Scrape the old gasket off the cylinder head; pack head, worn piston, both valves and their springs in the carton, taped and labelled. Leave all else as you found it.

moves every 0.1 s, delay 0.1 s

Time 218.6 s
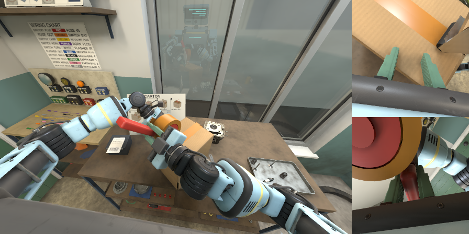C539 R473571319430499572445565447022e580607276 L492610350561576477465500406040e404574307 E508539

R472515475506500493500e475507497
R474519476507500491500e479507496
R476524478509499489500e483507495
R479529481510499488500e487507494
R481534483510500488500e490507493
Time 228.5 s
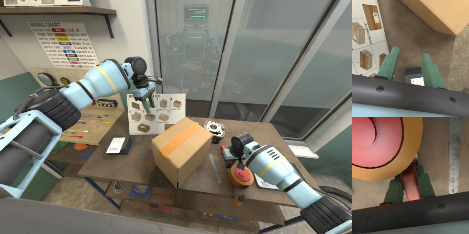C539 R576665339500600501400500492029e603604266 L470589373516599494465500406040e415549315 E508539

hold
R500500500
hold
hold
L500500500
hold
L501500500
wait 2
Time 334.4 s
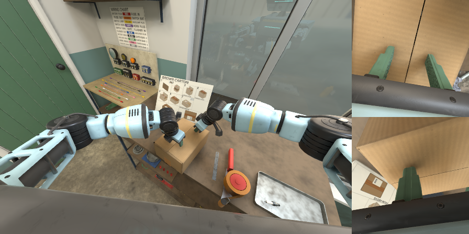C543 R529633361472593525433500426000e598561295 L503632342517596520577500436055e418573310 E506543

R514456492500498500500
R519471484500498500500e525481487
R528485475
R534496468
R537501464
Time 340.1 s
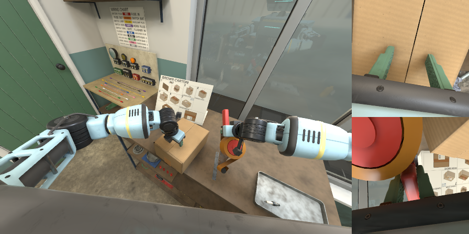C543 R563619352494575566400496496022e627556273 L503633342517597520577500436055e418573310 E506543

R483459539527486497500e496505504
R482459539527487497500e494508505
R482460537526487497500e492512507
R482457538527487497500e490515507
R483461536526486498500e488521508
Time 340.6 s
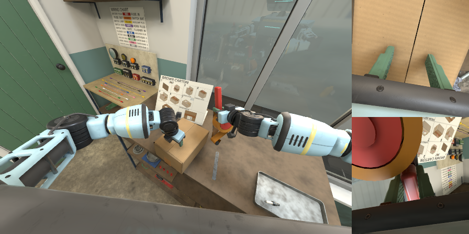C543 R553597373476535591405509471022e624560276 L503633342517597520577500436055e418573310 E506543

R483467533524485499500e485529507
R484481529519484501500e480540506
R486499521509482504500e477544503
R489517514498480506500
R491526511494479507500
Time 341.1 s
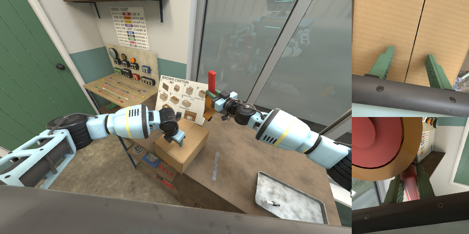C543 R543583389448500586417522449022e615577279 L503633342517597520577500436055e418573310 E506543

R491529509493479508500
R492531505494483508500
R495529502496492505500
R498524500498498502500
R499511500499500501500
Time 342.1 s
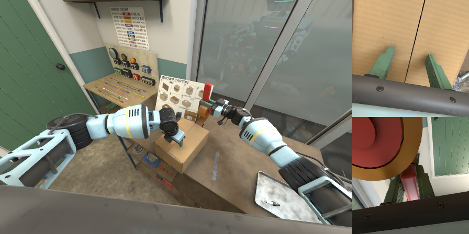C543 R538601393424500565435503424022e596592283 L503633342517597520577500436055e418573310 E506543

R491505492
R493502492
R493500493
R494499494
R496500496
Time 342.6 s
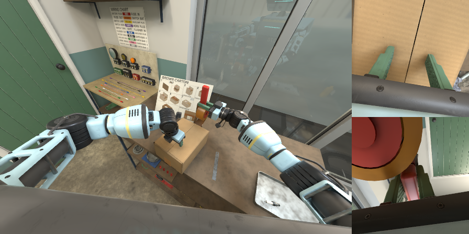C543 R534603390423500564436503423022e597595280 L503633342517596520577500436055e418573310 E506543

hold
hold
hold
R498499498
R496499496
hold
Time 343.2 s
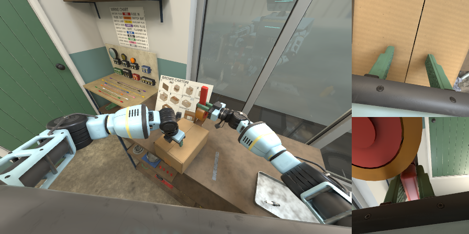C543 R533603388423500564436505424022e598595279 L503633342517596520577500436055e418573310 E506543

hold
hold
R498498499
R499496499
R498485499
R497474499
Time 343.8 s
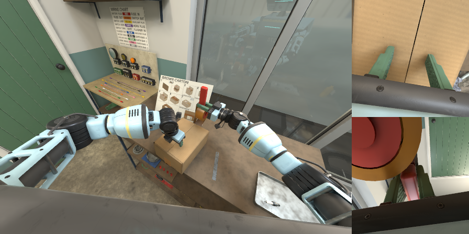C543 R533602388424500564436506424022e598595279 L503633342517597520577500436055e418573310 E506543

R497469498
R497471497498499502500
R494477494500499501500
R491484491501499500500
R488492487503500497500
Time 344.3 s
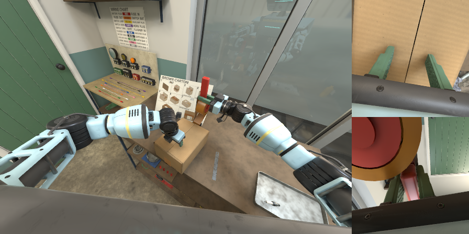C543 R532589387423500564436507423022e604588280 L503633342517596520577500436055e418573310 E506543

R486494484504500496500
R485497483504500497500
R487499485504500497500
R488500486504500497500
R488500487504499497500
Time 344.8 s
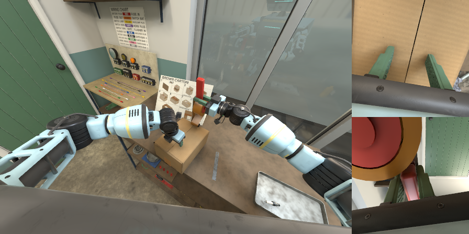C543 R525586379423500564437517425022e609587278 L503633342517596520577500436055e418573310 E506543

R488500487504499497500
R489500487503500497500
R493500492502500498500
hold
hold
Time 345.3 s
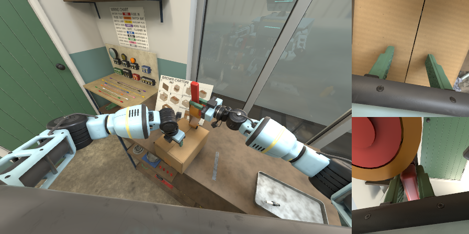C543 R520586372423500564438524425022e611586277 L503633342517596520577500436055e418573310 E506543

hold
R500502501
R500504501
R500505500
hold
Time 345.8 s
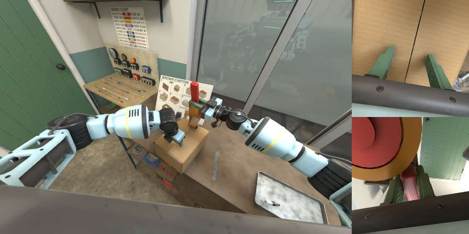C543 R520587373423499564438524425022e610586278 L503633342517596521577500436055e418573310 E506543

hold
R497505497501500499500 L497494504500506498485
R494505493502500498500 L494484508501513495500
R491505491502500498500 L492483512503521491500
R491505490500500499500 L491493513504528488500
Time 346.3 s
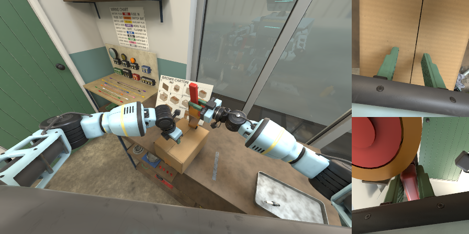C543 R518587370423499564438528426022e611586277 L502629344524595519567498426040e415572310 E506543

R492506490500500499500 L491500512504531487500
R492506491501500499500 L491499513504531487500
R492506491501500498500 L491499512505531488500
R492506491 L491500511505531488500
R492506491500499499500 L491501509505530488500
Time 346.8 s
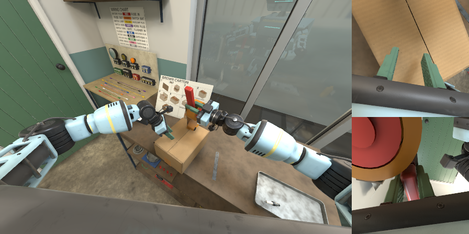C543 R514587366423499564439533428022e612585277 L497628350552586503515494401040e404574305 E506543

R492506490500499499500 L491502508505529488500
R492506490500500499500 L493506506503522491500
R493506491500500499500 L494509505502513495500e509504502
R492506491500500499500 L497512503501506499500
R492506490500500499500 L497514502501502500500
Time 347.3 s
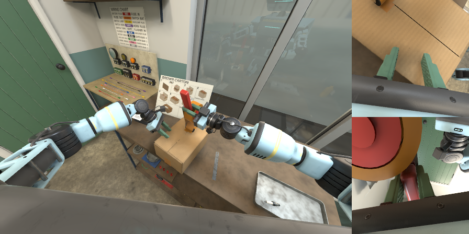C543 R510588361423499564440538429022e613583278 L493631354562576484475500403040e407579304 E506543

R494505493 L499512500
hold
R500505500
hold
R499505500
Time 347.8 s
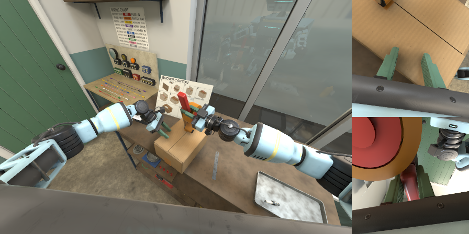C543 R508588359423499564441539430022e613582279 L493632354563576483474500403041e408580305 E506543

R492506492499500499500
R482507480501499498500
R476508473502499497500e497490508
R475508472502500497500e494490510
R475508473502500497500e492494510
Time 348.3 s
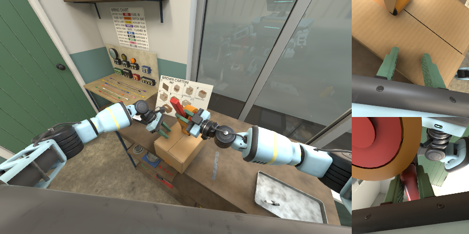C543 R501589351423499564443546432022e612579281 L493632355563576483474500403041e408580305 E506543

R475508472502499497500e490499509
R476508472501499498500e488501508
R476508472501500498500
R475508472501500498500
R475508472501499498500
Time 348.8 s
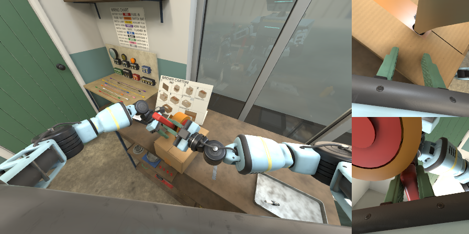C543 R489591335424499564446556437022e606577286 L493632354563576483474500403041e408580305 E506543

R475508472501499498500
R476508472501500498500e478508509
R476508472501500498500e476508509
R475508473501499498500e475510507
R475510472504499496500e473513505
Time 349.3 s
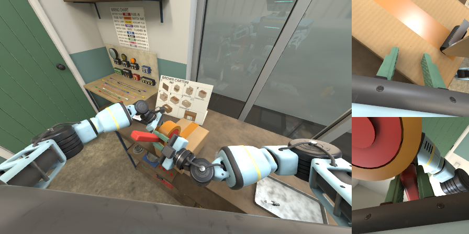C543 R476593320423499564451565442022e595580291 L493632354563576483474500403041e408580305 E506543

R475513471506500494500e470514504
R476518473508500492500e469514503
R478522475510500490500e471513501
R481528478512500489500e472513499
R482532480512500489500e473514497
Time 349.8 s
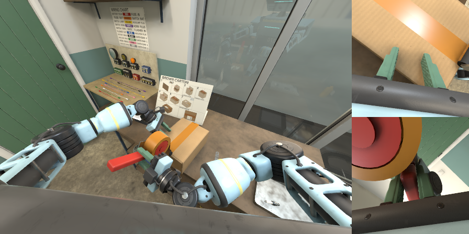C543 R464601306423499564463583457022e580585293 L493632354563576483474500403041e408580305 E506543

R486536484511500489500e477515496
R490537489509500490500e482515494
R496526496507501492500e489509496
R499509501
hold
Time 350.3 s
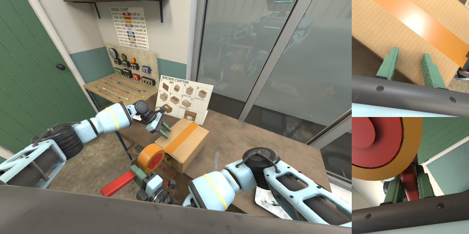C543 R458615298423500563477593473022e569592291 L493632354563576483474500403041e408580304 E506543

hold
R502500504
R502500505
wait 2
R502509505
R503517505
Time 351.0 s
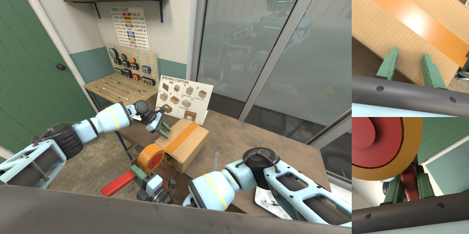C543 R458616298422500563477593472022e569592291 L493632354563576483474500403041e408580305 E506543

R503521505
R504518506501501499500e499505497
R509499513494501505500e509497501
R516478521486501512500e522490504
R520469525483501515500e528486504
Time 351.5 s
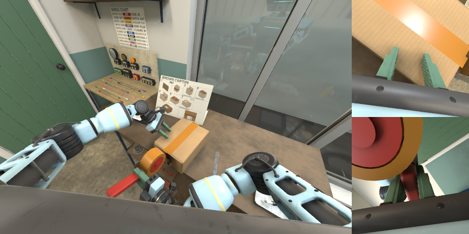C543 R459622300422500563473590466022e571595289 L493632354563576483474500403041e408580304 E506543

R521470526482501515500e529486502
R523472529482501515500e531487500
R523476529484501514500e529489498
R515486519491501509500e518493498
R507494510
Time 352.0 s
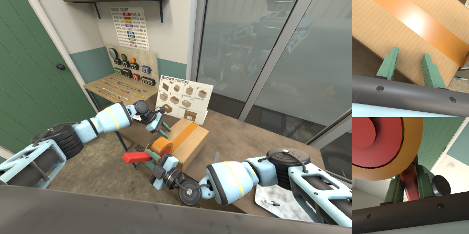C543 R470608312422500563450559437022e587589289 L493632354563576483474500403041e408580304 E506543

hold
hold
R495482496503501498500
R490464490502501499500e488486512
R492450493500500501500e492475516
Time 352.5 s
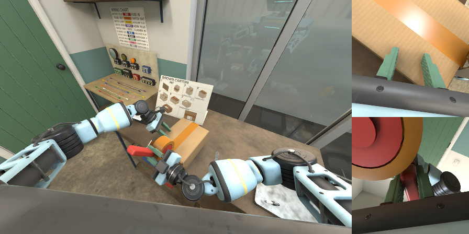C543 R470604313423500564447556436022e588588290 L493632354563576483474500403041e408580304 E506543

R502446505498501502500e501469514 L498506501
R514456522498505502500e510472509 L493491506
R524473537499510502500e514481503 L485473512501500503500
R530487548500514502500e515489498 L476462517503500510500
R534494553500517501500e515493496 L467464519505500519500
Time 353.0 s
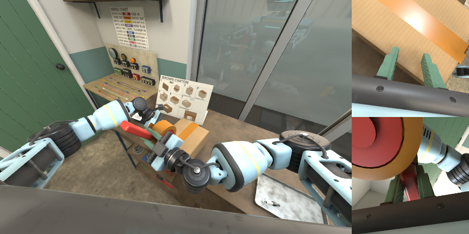C543 R474582319428500570440552439022e589575294 L490627356562577484474500403040e406577304 E506543

R538501551499517501500e514496494 L461471521506500526500
R543506547496517500500e516497494 L455477523507500529488
R547513538487516497500e519490495 L452484523512500523500
R551521530478515495500e523481495 L450492523518501515500
R554524523475515495500e524476493 L447500523524502506500
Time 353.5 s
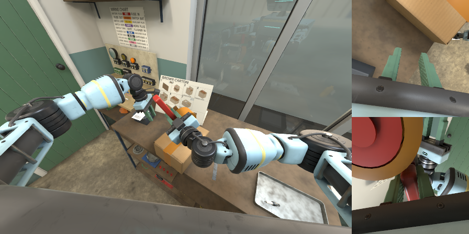C543 R496583345453508588424547455022e598571292 L468612368525597498474504403028e404559309 E506543

R556527520474515494500e523477492 L446505522528503500500
R558528519473515494500e520478492 L445508521530503497500
R557528517473514494500e517479493 L446508521530504496500
R557527516474514494500e512480495 L447506521529504497500
R558528515473515494500e508483497 L450506519527503497500
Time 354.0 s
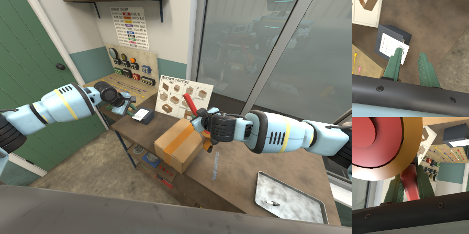C543 R527598357481555581415533458022e610559288 L440613381525586545470551419028e380560293 E506543

R558526512473515494500e504487498 L469503511517502498500
R558523508474513494500e503490499 L488501504
R559519503477508495500e507493495 L500500501501500500500
R559518499481502496500e512497490
R558512495486495497500e518497484
